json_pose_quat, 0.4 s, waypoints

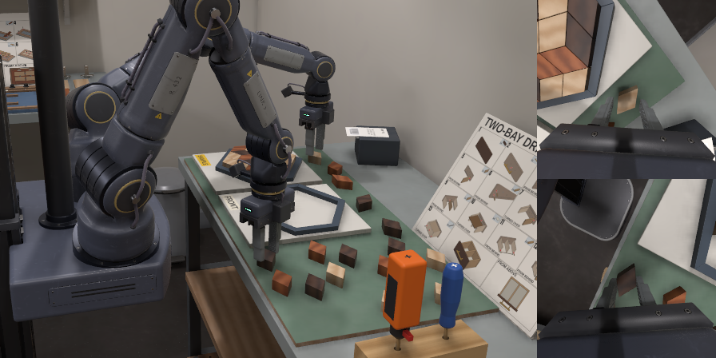R 345 -185 39, 0 0 -100, 85 52 0, 34. L 648 320 48, 0 0 -100, 75 66 0, 46. Base. Camera -65 -1374 707, 30 87 -38, 95 -32 3
{"right": {"position": [0.345, -0.185, 0.039], "rotation": [0.001, -0.488, -0.873, 0.001], "gripper": 0.034}, "left": {"position": [0.648, 0.320, 0.048], "rotation": [0.000, -0.412, -0.911, 0.000], "gripper": 0.046}, "base": [0.000, 0.000, 0.000]}

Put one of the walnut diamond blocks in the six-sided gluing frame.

{"right": {"position": [0.346, -0.185, 0.052], "rotation": [0.000, -0.488, -0.873, 0.000], "gripper": 0.027}, "base": [0.001, 0.001, 0.000]}
